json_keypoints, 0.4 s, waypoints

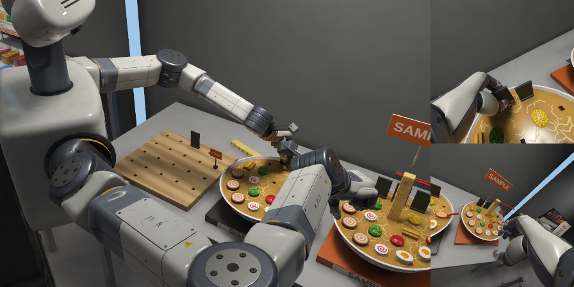R 580 -329 311, 21 2 -98, 97 9 21, 35, tips 15 22 125, 24 71 125, 7 71 125, -10 40 66, -22 39 60. L 715 72 139, 19 -18 -97, -84 -54 -7, 0, tips 15 -41 123, 24 -55 125, 5 -55 124, -10 -43 56, -22 -42 51. Base. Camera 44 -757 888, 36 74 -56, 91 -42 3
{"right": {"points": [554.8, -330.9, 428.2, 553.6, -331.1, 305.1, 606.8, -326.1, 316.7], "thumb": [15.1, 21.5, 124.5], "index": [24.3, 71.5, 125.3], "middle": [6.9, 71.1, 124.8], "ring": [-10.1, 40.3, 65.8], "little": [-21.5, 39.4, 59.6]}, "left": {"points": [691.4, 93.1, 254.6, 706.2, 66.4, 138.1, 723.0, 77.2, 139.4], "thumb": [14.6, -40.6, 122.9], "index": [23.5, -55.4, 124.6], "middle": [5.1, -55.2, 124.4], "ring": [-10.1, -43.1, 56.1], "little": [-22.1, -41.8, 51.2]}, "base": [0.0, 0.0, 0.000]}

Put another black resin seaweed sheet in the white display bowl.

{"right": {"points": [554.8, -330.8, 428.2, 553.5, -331.0, 305.1, 606.9, -326.0, 316.8], "thumb": [15.1, 21.3, 124.6], "index": [24.3, 70.9, 125.3], "middle": [6.9, 70.6, 124.9], "ring": [-10.1, 40.2, 65.5], "little": [-21.1, 39.5, 59.1]}, "left": {"points": [690.3, 92.4, 248.8, 705.3, 66.0, 132.3, 722.1, 76.7, 133.7], "thumb": [16.0, -57.7, 115.9], "index": [21.7, -46.3, 121.0], "middle": [5.5, -47.3, 120.6], "ring": [-10.2, -43.3, 55.8], "little": [-21.8, -41.8, 51.3]}}
